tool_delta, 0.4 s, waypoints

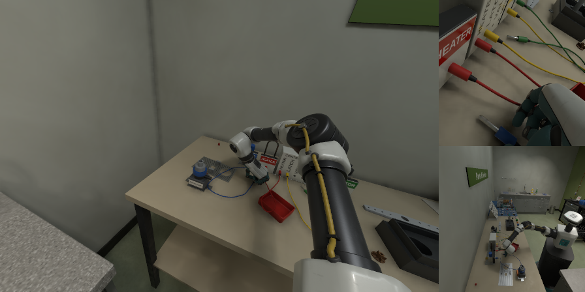R 231 457 548, 6 99 15, 92 0 -39, 12, tips 17 28 107, 17 66 108, 6 44 75, -10 41 66, -22 40 59. Base. Head -43 20. Camera 464, 6 47 88, 99 -12 0

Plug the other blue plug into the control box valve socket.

R499499511500500500499t500499500i500500500m500500500r500500500l500500500 B500500500
